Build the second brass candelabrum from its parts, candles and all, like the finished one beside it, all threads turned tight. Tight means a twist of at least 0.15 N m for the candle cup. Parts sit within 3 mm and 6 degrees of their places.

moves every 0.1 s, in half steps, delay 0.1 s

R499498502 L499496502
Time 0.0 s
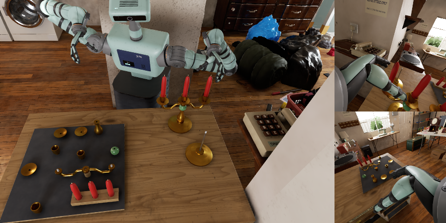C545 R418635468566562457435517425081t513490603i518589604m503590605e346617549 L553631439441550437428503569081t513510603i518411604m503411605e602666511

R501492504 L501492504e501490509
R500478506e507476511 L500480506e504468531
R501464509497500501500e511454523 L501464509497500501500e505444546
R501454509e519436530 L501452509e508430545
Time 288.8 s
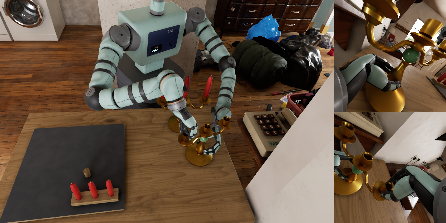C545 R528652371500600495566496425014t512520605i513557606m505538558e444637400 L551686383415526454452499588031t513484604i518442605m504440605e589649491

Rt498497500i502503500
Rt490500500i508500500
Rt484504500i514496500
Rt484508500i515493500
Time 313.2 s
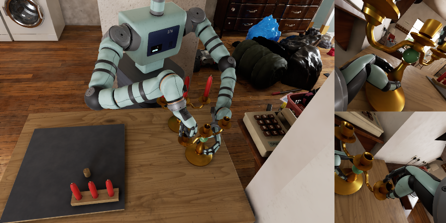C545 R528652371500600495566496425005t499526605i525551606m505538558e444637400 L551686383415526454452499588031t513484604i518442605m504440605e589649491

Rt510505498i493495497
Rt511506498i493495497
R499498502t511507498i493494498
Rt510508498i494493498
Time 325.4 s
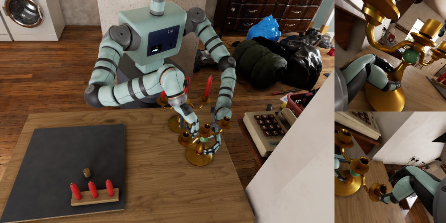C545 R528646371500600495566496425029t513511605i513567606m505537562e445633399 L551686383415526454452499588031t513485604i518442605m504440605e589649491

hold
Rt500499500i500502500m500500502
Rt500494501i501508501m499501514
Rt500486500i503514500m498514531
Rt500481499i505515500m498540540
Rt500484498i504514498m499550530
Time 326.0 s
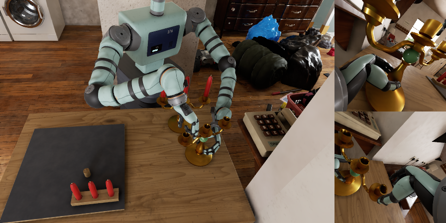C545 R528646371500600495566496425044t513503605i514578606m504541584e445633399 L551686383415526454452499588031t513485604i518442605m504440605e589649491

Rm500537513
Rm500522501
hold
Rt500501500i500499500m500499500
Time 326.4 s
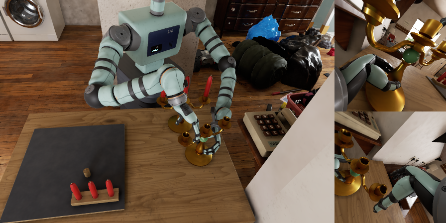C545 R528646371500600495566496425081t512490603i517588604m503586605e445633399 L551686383415526454452499588031t513485604i518442605m504440605e589649491

R501502503t500506501i500493501m500490500
R501512503502500501500t500511501i500488501m500488500
R500516500504500501500t500515501i500487500m500488500
R500516500504500499500t500513500i500489500m500488500
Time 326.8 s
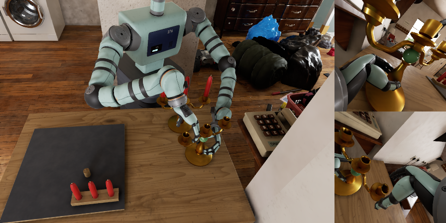C545 R528648371500600496566497425069t513497604i517579606m503578605e445634399 L551686383415526454452499588031t513485605i518442605m504440605e589649491

R500516500504500499500t500512500i500489500m500488500
R500514500504500499500t500503500i500497500m500499500
R499510502t500506500i500496500m500499500
Rt500503500m500497500
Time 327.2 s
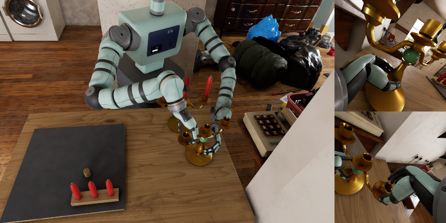C545 R528652371500600500566500425048t513509605i517569605m503569605e445636400 L551686383415526454452499588031t513485605i518442605m504440605e589649491

Rt500504500i501495500
Rt500500499i501499500m500499500
Rt500505500i500496500m500499500
Rt500503500i500497500m500498500
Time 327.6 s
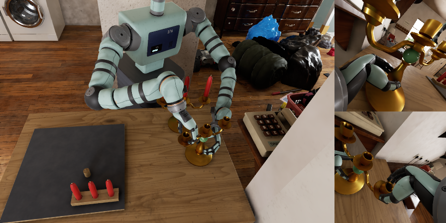C545 R528652371500600500566500425041t513512604i518566605m503566605e445637400 L551686383415526454452499588031t513485605i518442605m504440605e589649491

Rt500504500i500495500m500495500
Rt500504500i500495500m500495500
Rt500504500i500495500m500495500
Rt500504500i500495500m500495500
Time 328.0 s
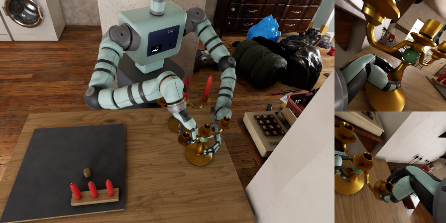C545 R528652371500600500566500425032t513516604i518561605m503561605e445637400 L551686383415526454452499588031t513485605i518442605m504440605e589649491

Rt500504500i500494500m500495500
Rt500504500i500494500m500495500
Rt500501500i500499500m500494500
Rt500502499i500497499m500499499
Rt501513497i499490497m500496498
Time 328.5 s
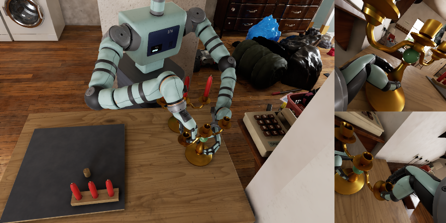C545 R528652371500600500566500425025t513519605i518556606m503555606e445637400 L551686383415526454452499588031t513485605i518442605m504440605e589649491

Rt502525492i499484494m500493496
Rt503530489i499481493m500491496
hold
Rt502528489i499481492m501490496
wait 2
R499496502500516500500
R499496502500532500500
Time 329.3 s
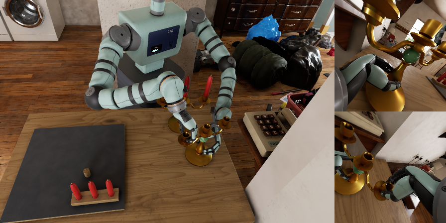C545 R528652371500600500566500425021t513522604i517555605m504555605e445637400 L551686383415526454452499588031t513485605i518442605m504440605e589649491

R500496500499536502500
R500496500500536500500
R497496501500538500500e524496498
R497496501500538500500
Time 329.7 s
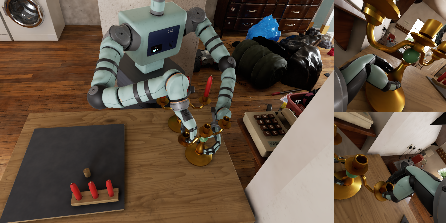C545 R529652371500600500546500411021t509521604i517554605m504556605e448634399 L551686383415526454452499588031t513485605i518442605m504440605e589649491

R498496499498538499500t509528489i500482494
R497496501499538502500
R497496501499538502500
R497496501500534500500t511529489
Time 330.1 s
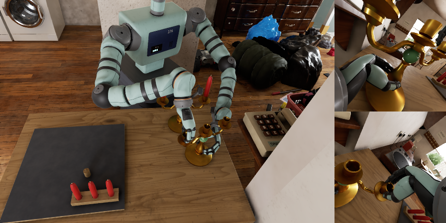C545 R529652371500600500519500402020t507522604i519552605m504556605e453632398 L551686383415526454452499588031t513485605i518442605m504440605e589649491

R497496501500522500500
Rt514529489
hold
hold
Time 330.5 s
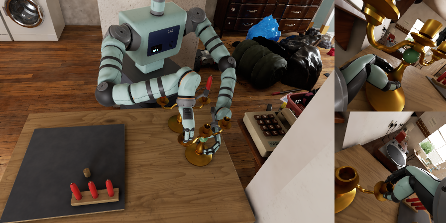C545 R528652371500600500503500400019t506522604i520552605m504556605e455629398 L551686383415526454452499588031t513485605i518442605m504440605e589649491

Rt508515496i498492497m500494498
Rt499500500i500499500m500499500
Rt499499500i500501500m500501500
R499496502t500499500i500502500m500502500
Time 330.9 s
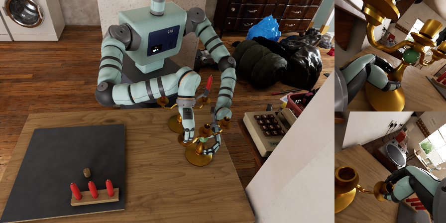C545 R528652371500600500503500400022t506520604i521552605m504556605e455629398 L551686383415526454452499588031t513485605i518442605m504440605e589649491

Rt501499500i500502500m500503500
Rt501498500i500503500m500503500
Rt503493500i500511500m500508500
Rt505492500i499514499m500508500
